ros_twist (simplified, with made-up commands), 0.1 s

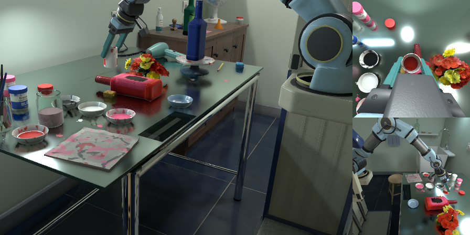R 22 -832 147, -7 -51 -86, -99 12 1, 46. Camera 980 -92 399, -83 -41 -37, -46 89 5

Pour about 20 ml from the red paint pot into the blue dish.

twist: {linear: {x: -0.022, y: 0.227, z: 0.004}, angular: {x: 0.10, y: 0.01, z: 0.04}}
gripper: {position: 0.044}
